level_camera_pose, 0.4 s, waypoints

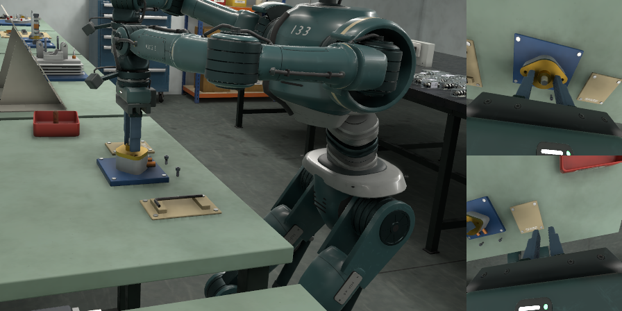R -241 278 1433, -1 100 1, -38 -1 93, 18. L -187 351 1211, 0 100 -1, -38 1 93, 38. Base. Camera 417, 2 29 96, 100 -7 0
R440570608499600501462499593018 L453588553500600499462501593038 B500500500

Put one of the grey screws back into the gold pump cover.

R440570607499600501461499592018 L454577551500600499462501593038
